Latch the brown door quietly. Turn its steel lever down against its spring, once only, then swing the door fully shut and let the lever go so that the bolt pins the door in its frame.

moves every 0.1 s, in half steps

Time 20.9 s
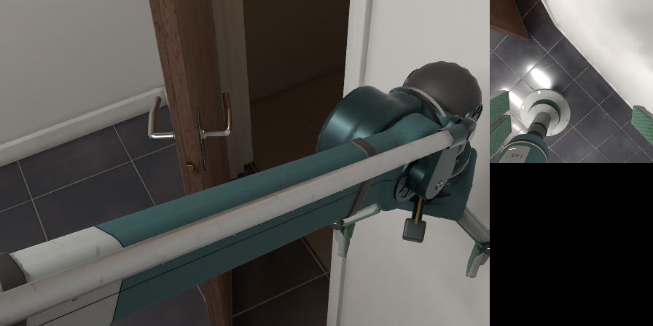C549 R546711388500600500595500469164e440576284

R500500500500500500460
R487504506501498498460
R470508516500496494460
R450512526502494488500
R434516536503492484460
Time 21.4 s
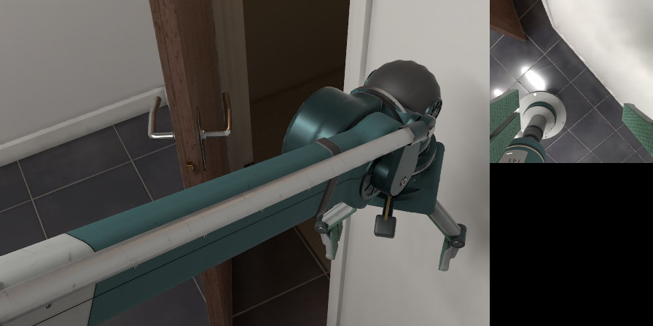C549 R538713392507600500596494472134e437576281

R420520540504492482460
R415522544504490480460
R411522543504490480460
R411520543504490482472
R415520542503488484500
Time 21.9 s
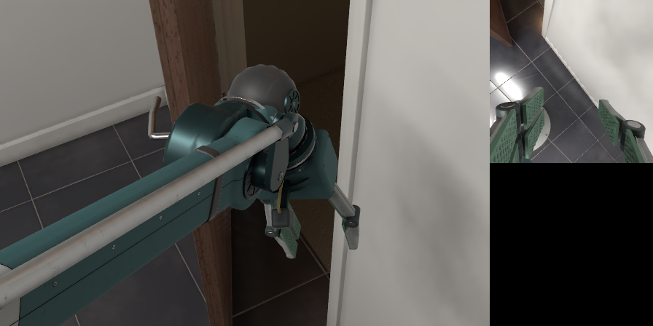C549 R514719403528596503594473480082e433576272

R417520543505488485500
R417520543505490485500
R418520541502490486500
R419520543502490486500
R418520545502490486500
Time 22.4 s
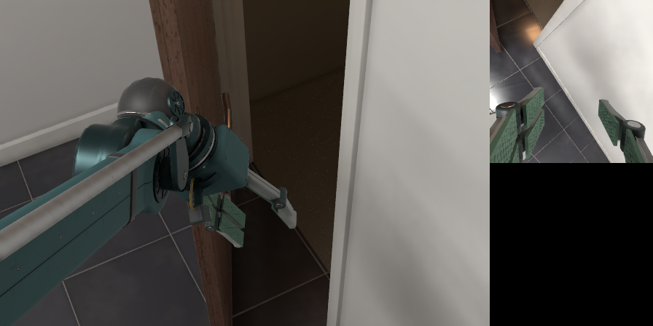C549 R491724415545589508589456488082e436576274

R416518545502490486500
R417520549502490486500
R415520550503488484500
R415522557501488484500
R412520558501488484500
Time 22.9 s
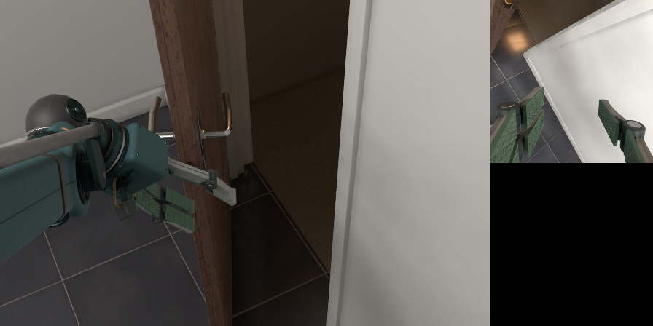C549 R467730429560578515580440496082e437576291

R413522562500488481500
R415520563500490481500
R417522568500490481500
R421520569500488481500
R421522576500488481500
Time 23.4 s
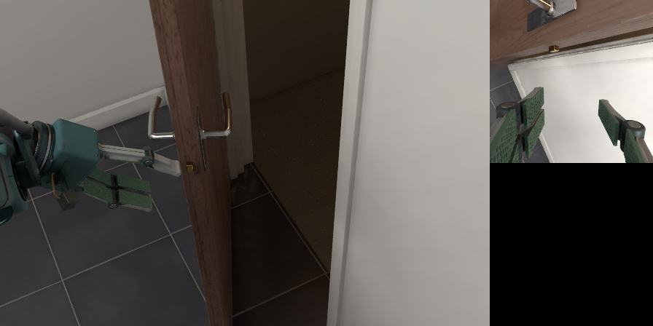C549 R444735447574564523565424503082e426581319

R427520577500488479500
R430520581500488479500
R433520584500488479500
R438520587503488478500
R444518589503488478500
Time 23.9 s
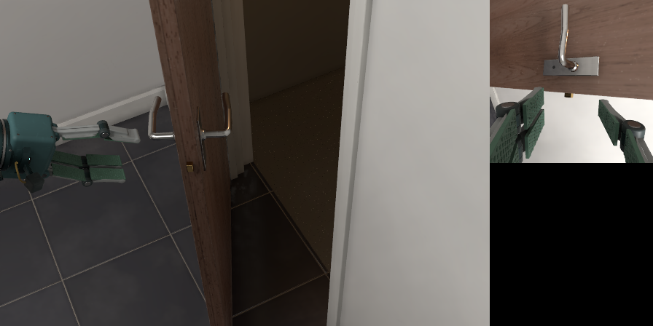C549 R426741470583546532546411508082e409594347

R453516588500488479500
R461516582502488482500
R472512569501490484500
R481510553502492488500
R489506534502494494500
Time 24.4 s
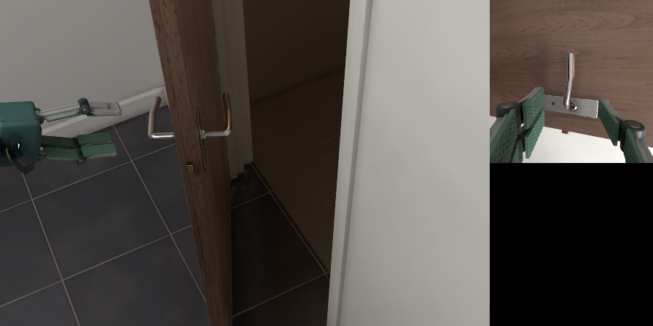C549 R417744488586532538531405510082e398608365

R496502513
hold
hold
R503500499500498500500
hold
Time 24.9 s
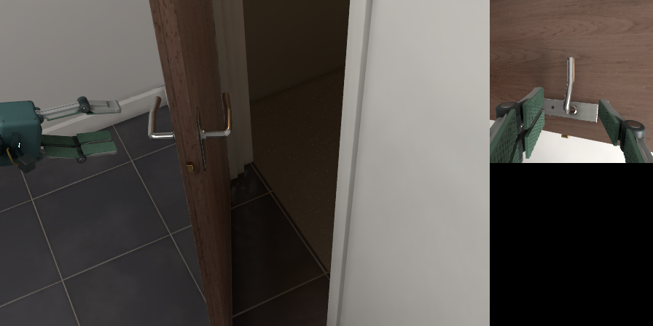C549 R417744489586532540530405511082e397608365

R504504508501500498471
R510512522501500492500
R521522538501500484500
R533530548501500477500
R544532554500500473500
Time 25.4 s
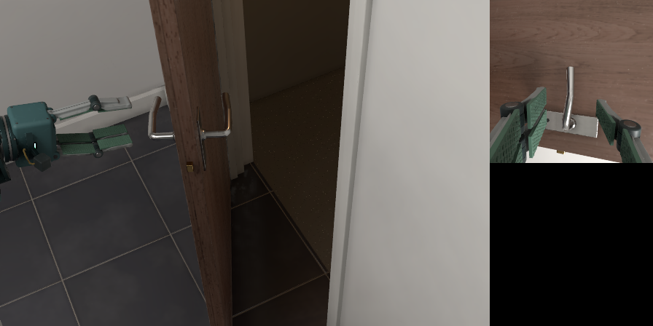C549 R422750498590520540517402510066e395617376

R550526554501500471500
R554520547502500475500
R551514537500498481500
R544508527499498489500
R532504517
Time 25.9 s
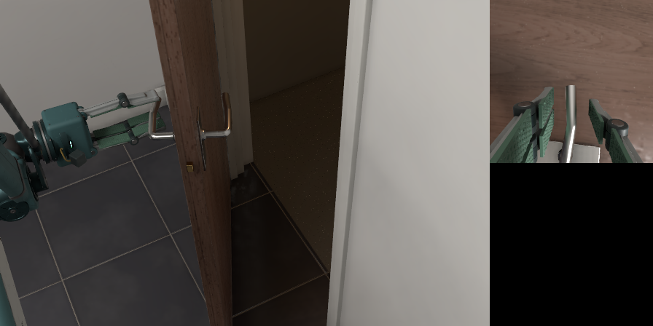C549 R436754509592504540500400510053e398632391

R520500509
R510500503
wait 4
R500500500500500500460
R500500500500500500460
R500500500500500500460
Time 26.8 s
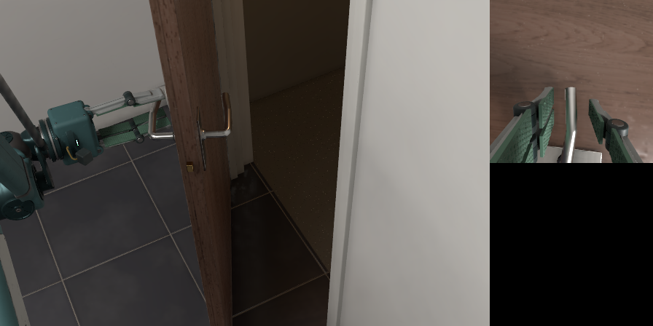C549 R438754510591504540500400510053e399632392

hold
hold
R500500500500500500460
R500500500500500500478
hold
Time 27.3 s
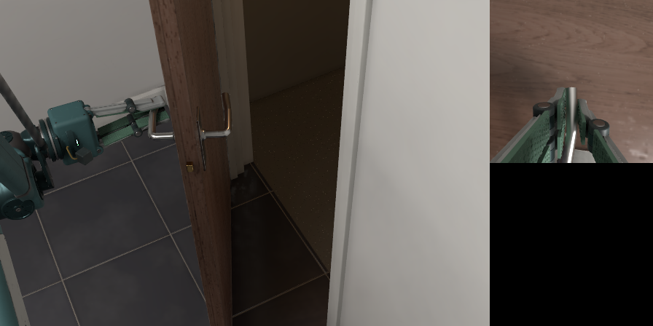C549 R438754510591505540500401511017e399632391

hold
hold
hold
hold
R500506500494500498500
R500514500484500499500
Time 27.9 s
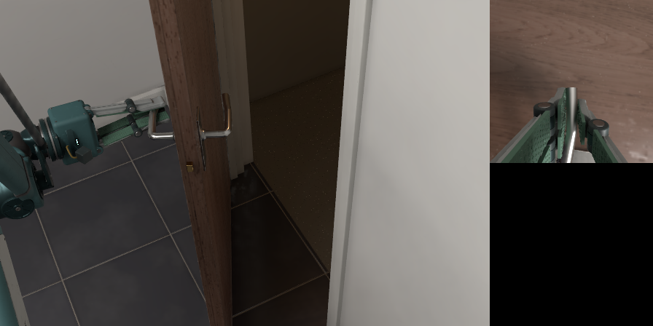C549 R438755510591506540500401515016e399632391

R501522498473500498500
R499524496467500498500
R500526494466500500500
R501524492466500500500
R501524490466500500500
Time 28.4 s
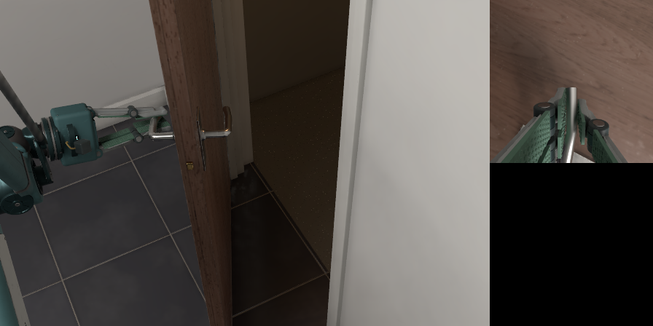C549 R438761509592517537498411545016e400631391

R499524489466500500500
R500522487466500500500
R500522485466500500500
R500518485468500500500
R500514487475500500500
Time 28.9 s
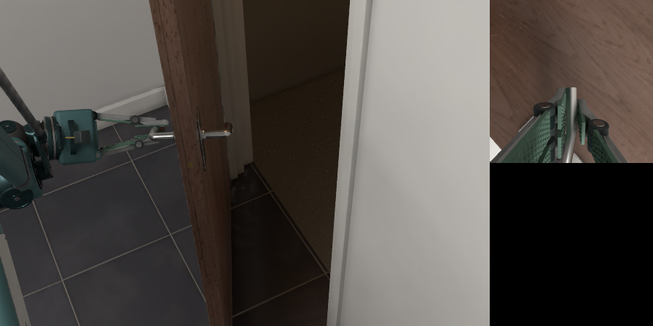C549 R438766506592526530497429570016e400631391

R499510489481500500500
R499508489485500500500
R501506492491500501500
hold
hold
R513506492
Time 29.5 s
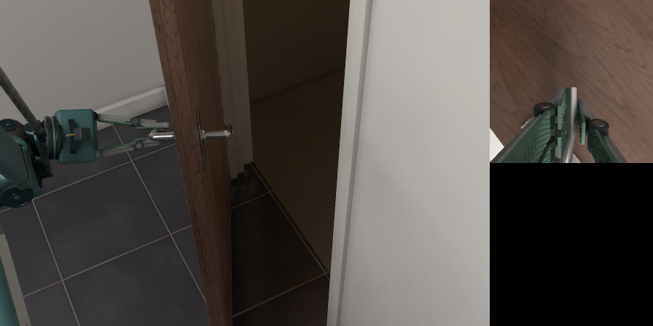C549 R438767505592527529497433574016e400631391

R526506491494496500500
R545506491494494500500
R555506492493492502500
R569506495493490502500
R579506496493490502500
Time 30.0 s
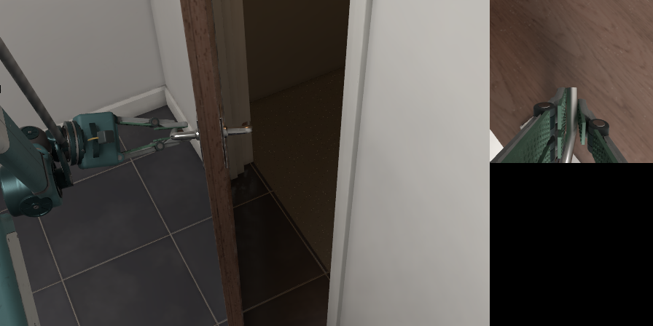C549 R450767505589527537490433573016e407627390

R589506499493488502500
R596506501494488500500
R599506506494488500500
R598506508494490500500
R595506512494492500500
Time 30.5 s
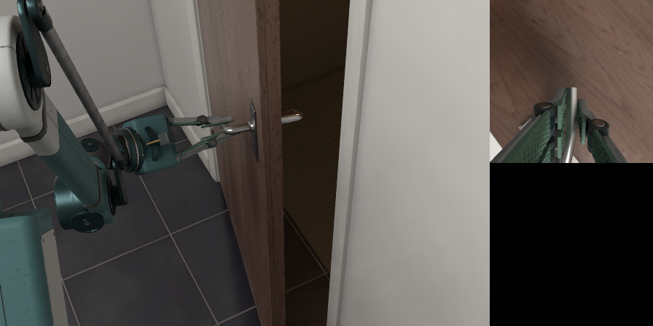C549 R475767508581527551478433571016e424622388

R591504512494492500500
R584504514494494498500
R574504513495494496500
R563504512495496496500
R555504511495498496500
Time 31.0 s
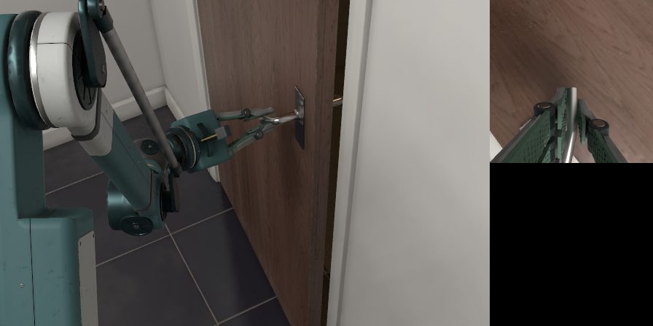C549 R496767513574528561470433567016e439620388

R548504509495500496500
R540504506495500496500
R532504504
R525504502495502496500
R515504499
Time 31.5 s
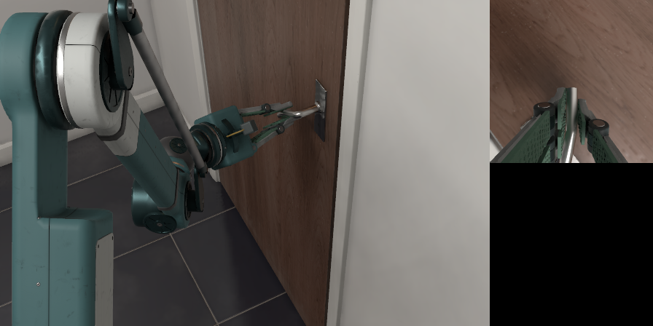C549 R506767516571528565467433566016e446620388

hold
hold
hold
R509504497
R513504498493502496500
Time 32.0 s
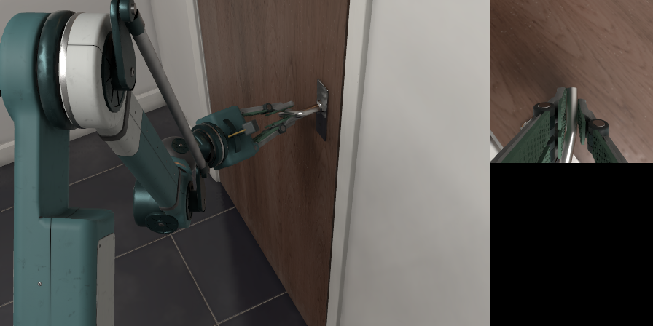C549 R506767517571528565466433566016e446621388

R517504499
R515504499
R515504499495502496500
R515504499
R500500500499500502500
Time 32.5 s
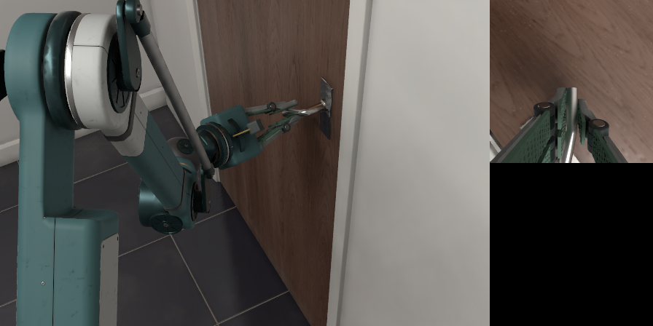C549 R508767517570527566465433565016e448621388

hold
R500500500498500499500
hold
hold
hold
R500492506513500506500
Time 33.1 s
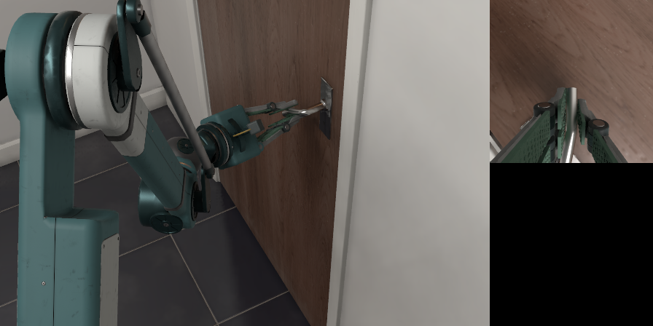C549 R508767517570527566466432565016e448621388

R498482514527500515500
R498478514532500517500
R498478514532498517500
R498476512535498515500
R498476512535498515500
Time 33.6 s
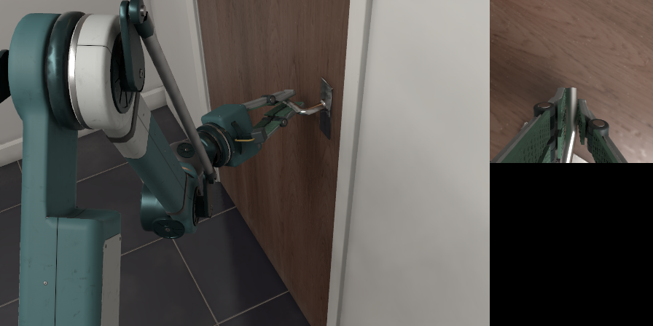C549 R507762520567519572477413544016e448622389

R499474510534498517500
R499476508534500517500
R500480506527500513500
R501486504518498508500
R503492505513500504500
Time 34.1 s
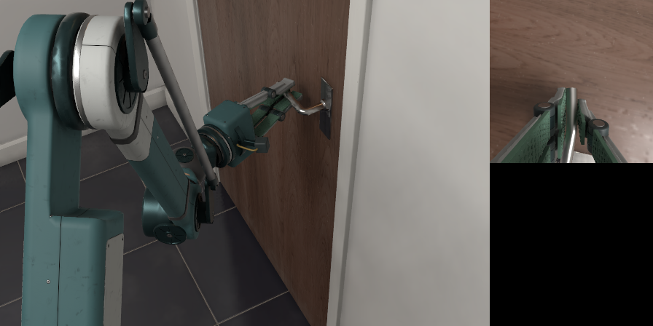C549 R506755522565507576491402517016e449623390

R503496503508500502500
R503498505506500502500
R505498504
R504500506502498501500
R506500506502498501500
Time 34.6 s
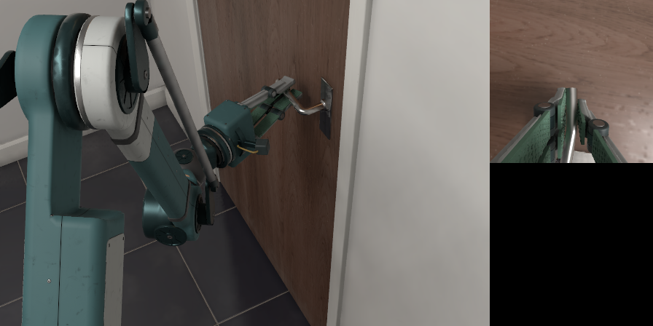C549 R506754522565505576493401512016e449623390

R508500507502498501500
R508500507502498501500
R504500506502500501500
R499500502502500501500
R494500500502500501500
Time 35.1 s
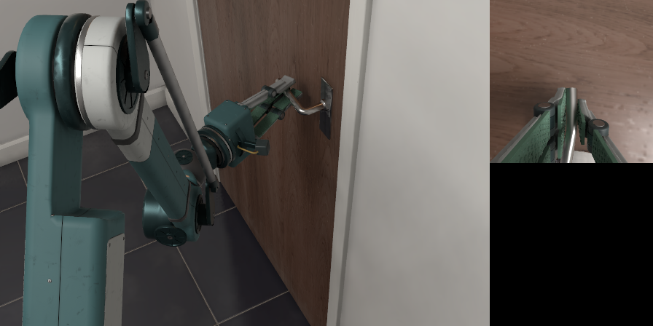C549 R506754522565504576493401511016e449623390

R490500499502502501500
hold
R492500499
hold
R492500499
R492500499502500501540
R496500501502500501540
R497500501502500501540
R499500504502500501540
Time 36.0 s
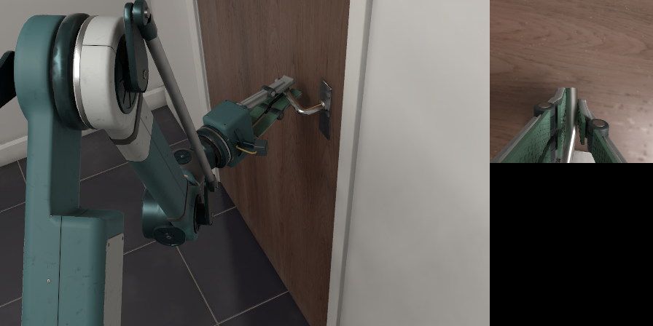C549 R505754521565504576494401510016e449623390

R497500503502500501540
R492500498502500501540
R484500491500500500540
R464500480500500500540
R442500471500502500540
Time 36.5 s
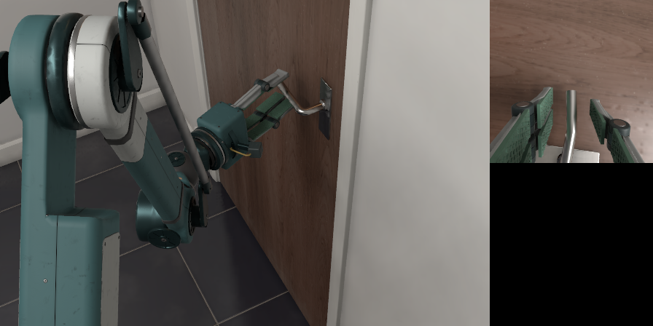C549 R501754520565503576494401510061e446623390

R424500463500502500540
R413500457500500500540
R411498457500500500535
R420500462
R438500470
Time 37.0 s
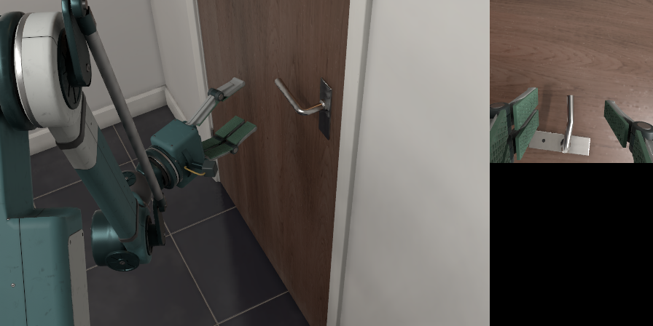C549 R479754508565503576494401510106e433620388

R458500480
R480500491
hold
R500500500
hold
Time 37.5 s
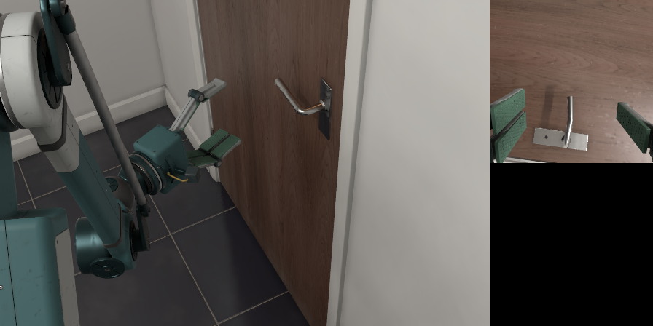C549 R473754506565503575494401510131e429620387

hold
hold
hold
hold
hold
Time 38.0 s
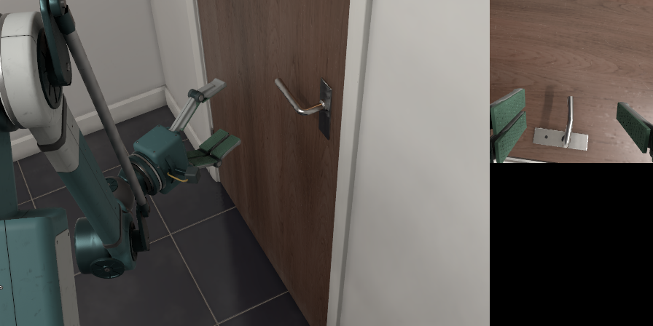C549 R473754506565503576494401510131e429620387

done
